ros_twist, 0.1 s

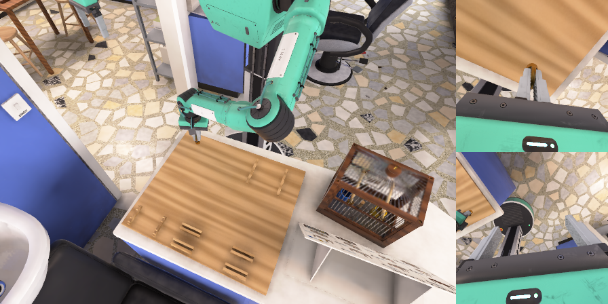R 475 -350 467, 0 0 -100, 0 -100 0, 110. L 414 29 93, 0 1 -100, 57 -82 0, 6. Base. Camera 840 585 930, -44 -39 -81, -65 76 -2

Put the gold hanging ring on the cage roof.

right_twist: {linear: {x: 0.000, y: 0.000, z: 0.000}, angular: {x: 0.00, y: 0.00, z: 0.00}}
right_gripper: {position: 0.110}
left_twist: {linear: {x: -0.059, y: 0.204, z: 0.092}, angular: {x: -0.01, y: 0.00, z: 0.31}}
left_gripper: {position: 0.000}
cmd_vel: {linear: {x: 0.000, y: 0.000}, angular: {z: 0.00}}
